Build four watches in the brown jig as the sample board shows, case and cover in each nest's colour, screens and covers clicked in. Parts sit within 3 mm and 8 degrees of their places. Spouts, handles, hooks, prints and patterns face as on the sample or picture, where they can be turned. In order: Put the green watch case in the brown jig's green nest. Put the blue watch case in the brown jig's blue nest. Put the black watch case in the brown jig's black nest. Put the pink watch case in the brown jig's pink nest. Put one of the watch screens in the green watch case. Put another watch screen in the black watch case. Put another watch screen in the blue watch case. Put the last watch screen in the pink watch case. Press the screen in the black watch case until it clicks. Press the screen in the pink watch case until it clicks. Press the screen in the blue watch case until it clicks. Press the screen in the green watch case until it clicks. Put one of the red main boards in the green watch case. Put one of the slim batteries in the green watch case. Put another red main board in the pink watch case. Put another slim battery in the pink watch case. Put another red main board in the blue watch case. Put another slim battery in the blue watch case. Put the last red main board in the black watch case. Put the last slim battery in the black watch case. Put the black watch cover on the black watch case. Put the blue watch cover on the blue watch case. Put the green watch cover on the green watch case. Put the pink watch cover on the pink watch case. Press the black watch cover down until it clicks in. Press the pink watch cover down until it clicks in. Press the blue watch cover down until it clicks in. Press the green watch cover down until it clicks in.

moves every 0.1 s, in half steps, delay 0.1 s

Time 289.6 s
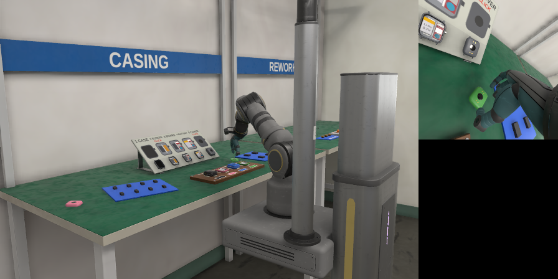C509 R526588666500600500486500599033t512508593i513571593m506537562e532528563

hold
hold
R500500500500500500500
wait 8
R498510500
R498522502
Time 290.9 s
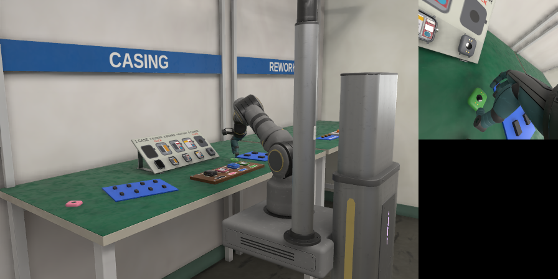C509 R526589667500600500489500599033t512508593i513571593m506537562e532529564

R498532502
R498532502
R498526502
R498520502
R500512500
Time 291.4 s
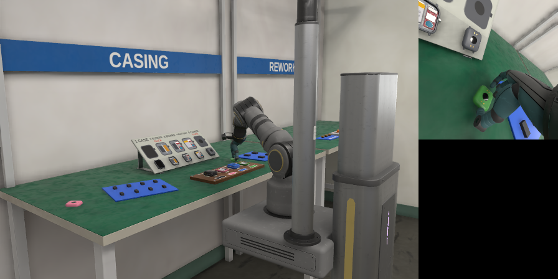C509 R526595667500600500489500599033t512508593i513571593m506537562e532530565

hold
hold
Rt500499500
hold
Rt500499499
Rt500505498i500495498
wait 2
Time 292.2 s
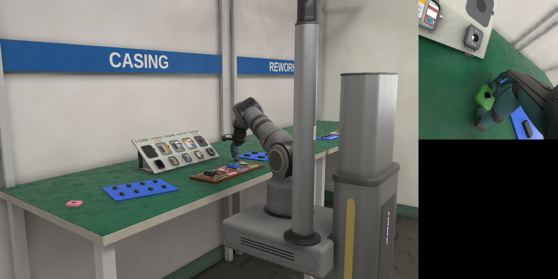C509 R526596667500600500489500599028t513511591i513567592m506537562e532531565

Rt501504499i501496500
Ri500498499
Ri500497499m500500498
Ri500498499m500500497
Rt499502500
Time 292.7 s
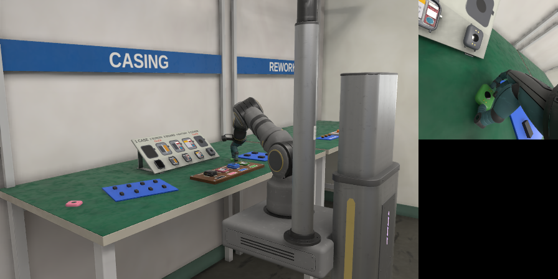C509 R526596667500600500489500599026t514513591i513567591m506537561e532531565

Rm500500498
hold
hold
R500490500
R500478498
